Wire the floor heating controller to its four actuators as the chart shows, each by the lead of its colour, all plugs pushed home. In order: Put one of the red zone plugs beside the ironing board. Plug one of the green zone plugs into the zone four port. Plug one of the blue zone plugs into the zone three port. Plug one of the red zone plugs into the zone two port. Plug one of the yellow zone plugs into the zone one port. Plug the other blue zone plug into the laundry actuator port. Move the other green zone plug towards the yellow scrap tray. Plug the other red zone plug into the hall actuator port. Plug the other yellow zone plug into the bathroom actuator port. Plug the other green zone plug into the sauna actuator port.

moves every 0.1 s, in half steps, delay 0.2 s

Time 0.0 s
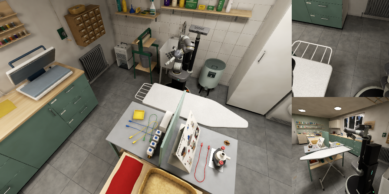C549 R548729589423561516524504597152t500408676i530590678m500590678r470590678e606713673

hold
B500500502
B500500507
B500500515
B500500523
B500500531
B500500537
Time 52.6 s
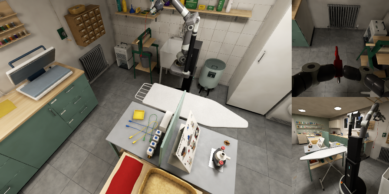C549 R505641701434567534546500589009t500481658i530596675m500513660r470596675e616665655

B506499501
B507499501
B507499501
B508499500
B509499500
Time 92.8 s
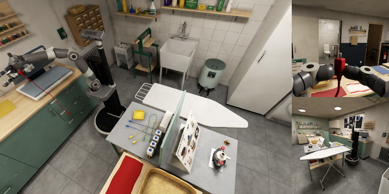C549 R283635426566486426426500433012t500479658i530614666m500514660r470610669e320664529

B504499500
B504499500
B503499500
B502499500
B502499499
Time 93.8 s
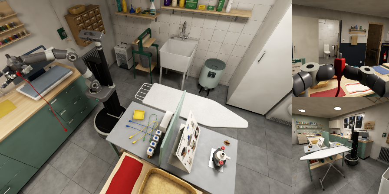C549 R282636422566486427426500433012t500479658i530614666m500514660r470610669e318664525

B503499506
B505499514
B508499525
R502500498 B511499534
R502500498 B514499543
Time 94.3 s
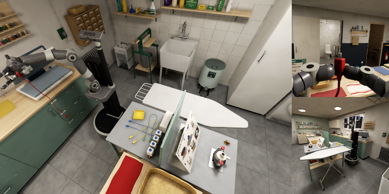C549 R285635420568486428427500431012t500479658i530614666m500514660r470610669e318664524

B517500551
B520500560
R502500498 B522500567
B524501575
B525501581
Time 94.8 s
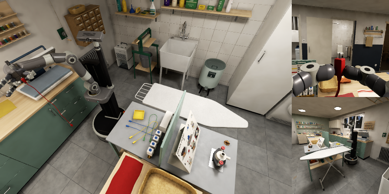C549 R300635406577486438438500422012t500479658i530614666m500514660r470610669e319664514

R504500498 B527502585
Rm500496498 B529502589
B529503591
B530503592
B531503591
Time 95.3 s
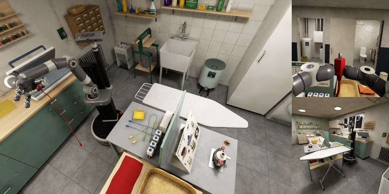C549 R340636387592486464463500407012t500479658i530614666m500514660r470610668e325664497

B531503591
B530504589
B529504586
B528504581
B527503576
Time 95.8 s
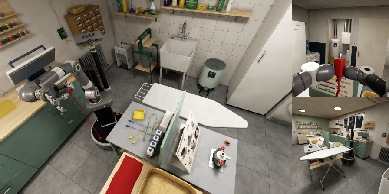C549 R387636380599486495495500400012t500479658i530614666m500514660r470610669e338664480

B526503570
B524503565
R498500502 B522503558
B519503550
B516502542
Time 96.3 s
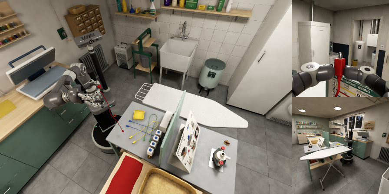C549 R427636387596486522523500403012t500479658i530614666m500514660r470610669e353664469

R498498500 B513502534
B511502527
R498500498 B508502520
B505502512
R496500500
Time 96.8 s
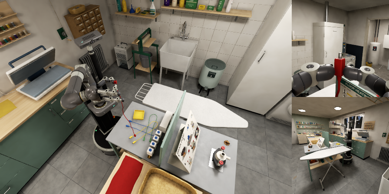C549 R447635394592486536536500407012t500479658i530614666m500514660r470610669e362664464

hold
hold
hold
hold
B500500500
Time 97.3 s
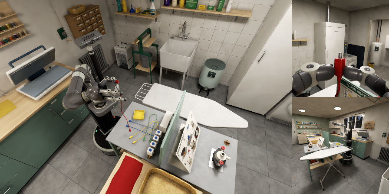C549 R448636395592486537537500407012t500479658i530614666m500514660r470610669e364664464

hold
hold
hold
hold
hold
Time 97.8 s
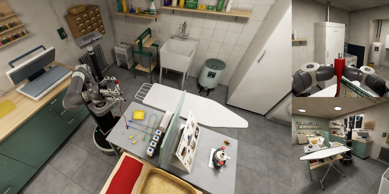C549 R448636395592486537537500407012t500479658i530614666m500514660r470610669e364664464

hold
hold
hold
hold
hold
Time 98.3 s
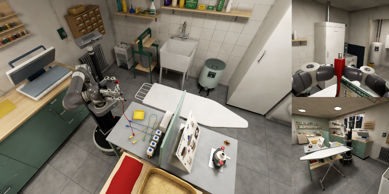C549 R448636395592486537537500407012t500479658i530614666m500514660r470610669e364664464

hold
hold
hold
hold
hold
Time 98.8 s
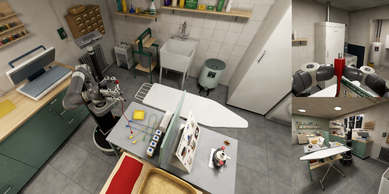C549 R448636395592486537537500407012t500479658i530614666m500514660r470610669e364664464

hold
hold
hold
hold
B494500500
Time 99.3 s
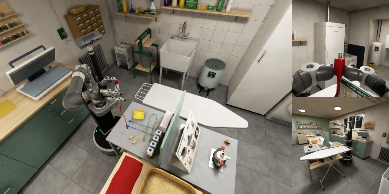C549 R448636395592486537537500407012t500479658i530614666m500514660r470610669e364664464

B480500500
B467500502
Rt500503498m500496499 B461500505
Rm500497499 B466499505
B479499505
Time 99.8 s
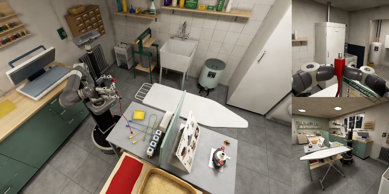C549 R439635401592486536537500407012t500479658i530614666m500514660r470610669e358665469

Rm500496498
Rt500502499
hold
hold
hold
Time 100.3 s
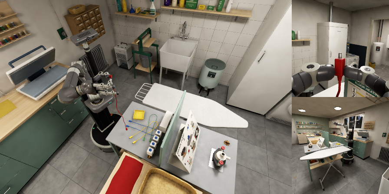C549 R436636407592486537538500407012t500480657i530614666m500515661r470610669e351664476

hold
hold
hold
hold
hold
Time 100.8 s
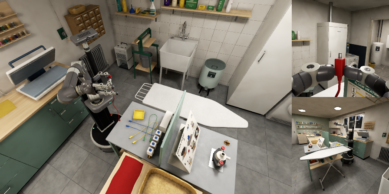C549 R435636407592486537537500407012t500480657i530614666m500515661r470610669e351664476

B500500500
hold
hold
hold
hold
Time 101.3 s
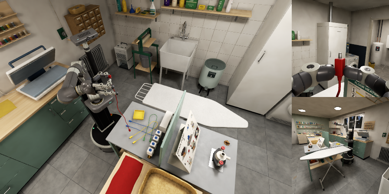C549 R435636407592486537537500407012t500480657i530614666m500515661r470610669e351664476

hold
hold
hold
hold
hold
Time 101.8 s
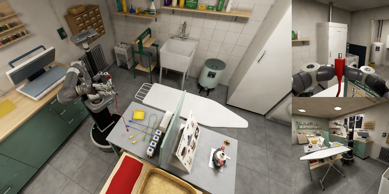C549 R435636407592486537537500407012t500480657i530614666m500515661r470610669e351664476

hold
hold
hold
hold
hold
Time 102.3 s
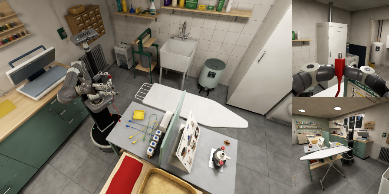C549 R435636407592486537537500407012t500480657i530614666m500515661r470610669e351664476

hold
hold
hold
Rt500501500m500495497
hold
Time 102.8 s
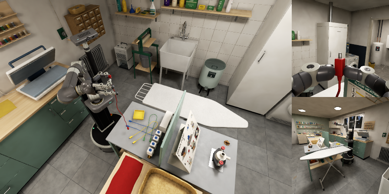C549 R435636407592486537537500407012t500480657i530614666m500515661r470610669e351664476

hold
hold
hold
hold
hold
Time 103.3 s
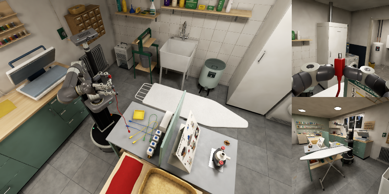C549 R435636407592486537537500407012t500479658i530614666m500514660r470610669e351664476

hold
hold
hold
hold
hold
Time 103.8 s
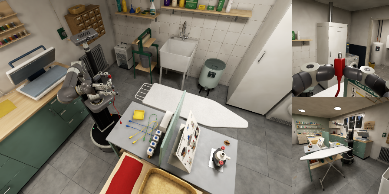C549 R435636407592486537537500407012t500479658i530614666m500514660r470610669e351664476

hold
hold
hold
hold
hold
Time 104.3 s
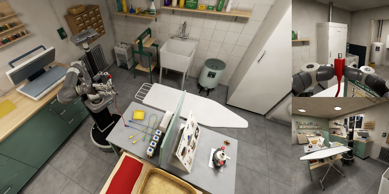C549 R435636407592486537537500407012t500479658i530614666m500514660r470610669e351664476

hold
hold
hold
hold
hold
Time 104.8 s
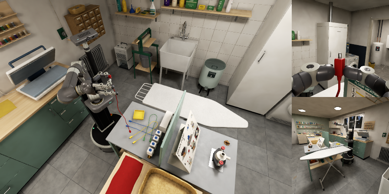C549 R435636407592486537537500407012t500479658i530614666m500514660r470610669e351664476

hold
hold
hold
hold
hold
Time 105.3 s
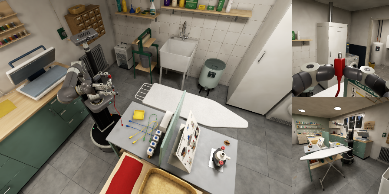C549 R435636407592486537537500407012t500479658i530614666m500514660r470610669e351664476

hold
hold
hold
hold
hold
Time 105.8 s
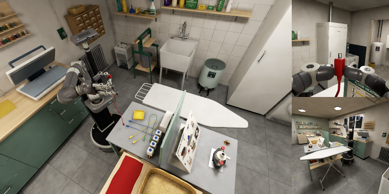C549 R435636407592486537537500407012t500479658i530614666m500514660r470610669e351664476

hold
hold
hold
hold
hold
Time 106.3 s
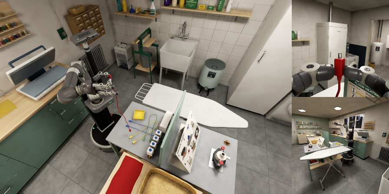C549 R435636407592486537537500407012t500479658i530614666m500514660r470610669e351664476

hold
hold
hold
hold
hold
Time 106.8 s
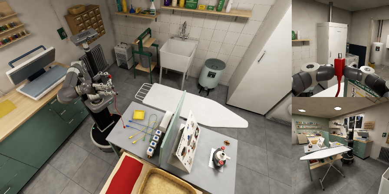C549 R435636407592486537537500407012t500479658i530614666m500514660r470610669e351664476

hold
hold
hold
hold
hold
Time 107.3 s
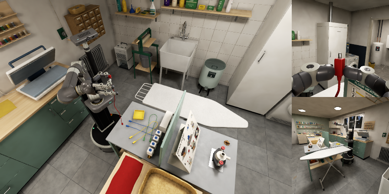C549 R435636407592486537537500407012t500479658i530614666m500514660r470610669e351664476

hold
hold
hold
hold
hold
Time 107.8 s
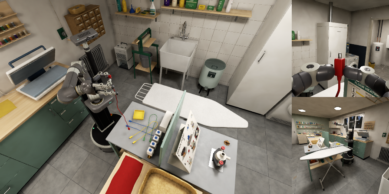C549 R435636407592486537537500407012t500479658i530614666m500514660r470610669e351664476

hold
hold
hold
hold
hold
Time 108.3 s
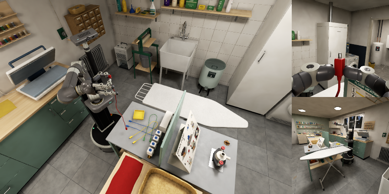C549 R435636407592486537537500407012t500479658i530614666m500514660r470610669e351664476

hold
hold
hold
hold
hold
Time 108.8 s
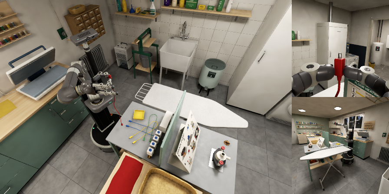C549 R435636407592486537537500407012t500479658i530614666m500514660r470610669e351664476

hold
hold
hold
hold
hold
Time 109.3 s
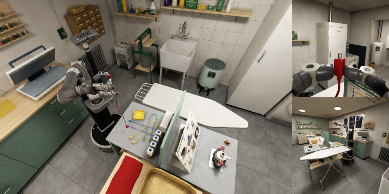C549 R435636407592486537537500407012t500479658i530614666m500514660r470610669e351664476

hold
hold
hold
hold
hold
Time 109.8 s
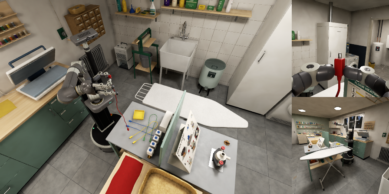C549 R435636407592486537537500407012t500479658i530614666m500514660r470610669e351664476

hold
hold
hold
hold
hold
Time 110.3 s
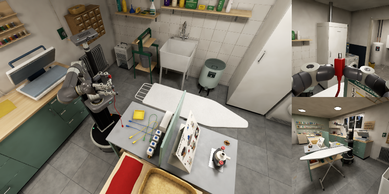C549 R435636407592486537537500407012t500479658i530614666m500514660r470610669e351664476

hold
hold
hold
hold
hold
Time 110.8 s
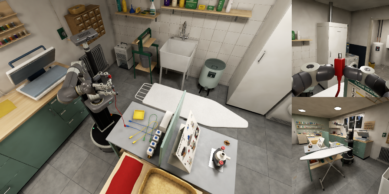C549 R435636407592486537537500407012t500479658i530614666m500514660r470610669e351664476

hold
hold
hold
hold
hold
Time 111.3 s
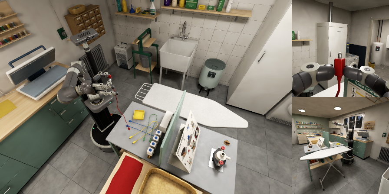C549 R435636407592486537537500407012t500479658i530614666m500514660r470610669e351664476

hold
hold
hold
hold
hold
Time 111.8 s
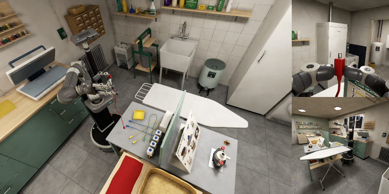C549 R435636407592486537537500407012t500479658i530614666m500514660r470610669e351664476

hold
hold
hold
hold
hold
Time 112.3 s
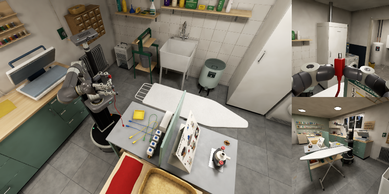C549 R435636407592486537537500407012t500479658i530614666m500514660r470610669e351664476

hold
hold
hold
hold
hold
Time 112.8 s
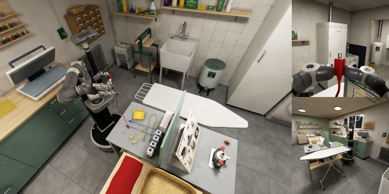C549 R435636407592486537537500407012t500479658i530614666m500514660r470610669e351664476

hold
hold
hold
hold
hold
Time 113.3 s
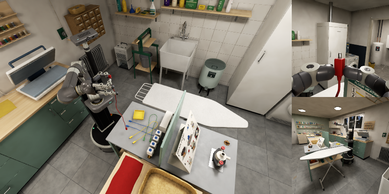C549 R435636407592486537537500407012t500479658i530614666m500514660r470610669e351664476

hold
hold
hold
hold
hold
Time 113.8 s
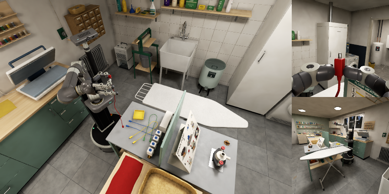C549 R435636407592486537537500407012t500479658i530614666m500514660r470610669e351664476

hold
hold
hold
hold
hold
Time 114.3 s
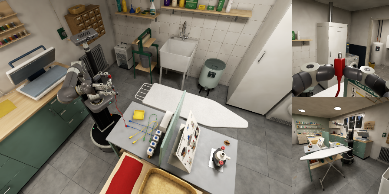C549 R435636407592486537537500407012t500479658i530614666m500514660r470610669e351664476

hold
hold
hold
hold
hold
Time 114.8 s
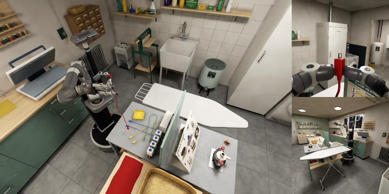C549 R435636407592486537537500407012t500479658i530614666m500514660r470610669e351664476

hold
hold
hold
hold
hold
